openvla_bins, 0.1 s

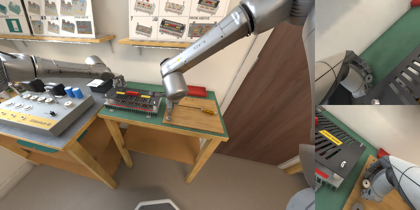R 69 24 575, 0 76 66, 23 -64 74, 32, tips 15 27 134, 26 75 135, 7 75 135, -11 43 71. L -260 -112 745, 0 76 65, -39 60 -70, 32, tips 15 -27 134, 26 -75 136, 7 -75 135, -11 -43 71. Base. Head -5 41. Camera 420, 0 -76 -65

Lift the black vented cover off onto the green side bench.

128 127 127 128 128 128 78 128 128 128 128 128 128 128 128 128 128 128 128 128 126 127 128 128 128 78 128 128 128 128 128 128 128 128 128 128 128 128 128 128 128 128 128
